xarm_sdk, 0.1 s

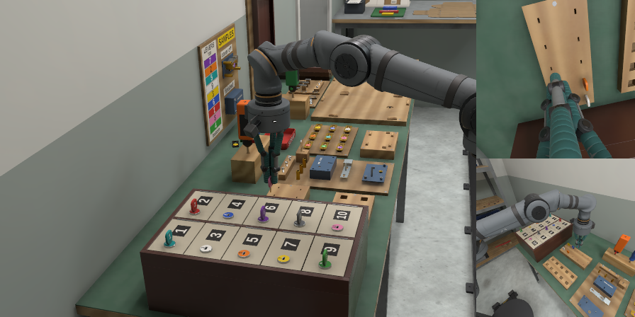R 697 -162 97, 1 1 -100, -87 -50 -1, 5. Base. Camera 315 1107 755, 31 -85 -41, -95 -32 -6
arm.set_servo_cartesian([696.7, -162.2, 96.7, -179.4, 0.2, -59.9])
arm.set_gripper_position(36)
base.move(0.0, 0.0, 0.0)

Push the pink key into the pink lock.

arm.set_servo_cartesian([668.8, -127.3, 136.7, -179.7, 0.3, -59.9])
arm.set_gripper_position(0)
